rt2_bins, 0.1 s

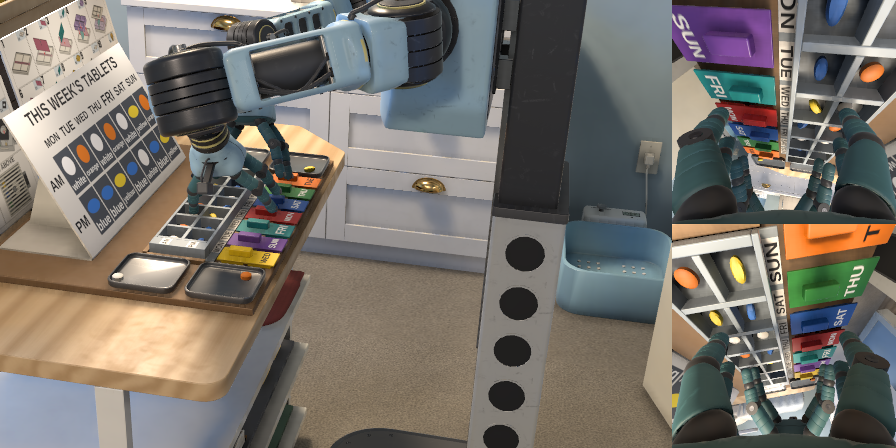R 360 -52 851, -9 45 -89, -99 8 14, 112, tips 18 -66 132, 19 66 131, -19 66 131, -19 -66 131. L 358 33 837, -12 -44 -89, 99 2 -14, 112, tips 19 66 131, 19 -65 131, -19 -66 131, -19 66 131. Base. Camera -84 1421 1492, 17 -88 -43, -98 -21 3

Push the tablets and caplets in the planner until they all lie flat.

0 128 128 124 128 128 128 0 128 128 128 128 128 128 128 128 128 128 128 128 129 128 128 128 128 128 0 128 128 128 128 128 128 128 128 128 128 128 128 128 128 128
